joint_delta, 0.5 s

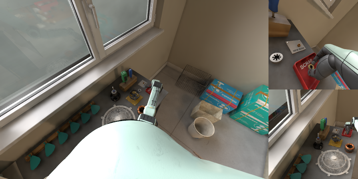R joints 27 26 57 4 -45 -7, 691 -276 24, 2 -1 -100, 93 -37 2, 8, tips 20 37 149, 21 76 150, 9 54 76, -13 51 68. Torso joints 766. Base. Head -8 56. Camera 100 -9 935, 56 -7 -83, -13 -99 0

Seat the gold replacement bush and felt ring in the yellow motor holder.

R500500502500499500492t499504499i500496499m500499505r500499504 B500500500 E499500
